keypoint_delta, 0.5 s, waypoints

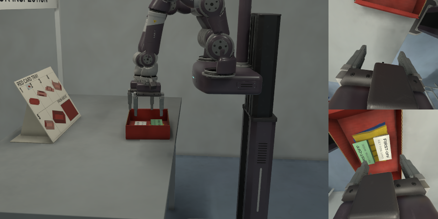R -104 466 1771, 0 100 0, -100 0 -2, 91. L -59 428 1536, -1 100 0, 100 1 3, 93. Base. Camera 580, 0 26 97, 100 -1 0

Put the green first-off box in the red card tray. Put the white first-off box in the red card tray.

R516434526506499500497499500 L484459466503500501494499500 B500500500
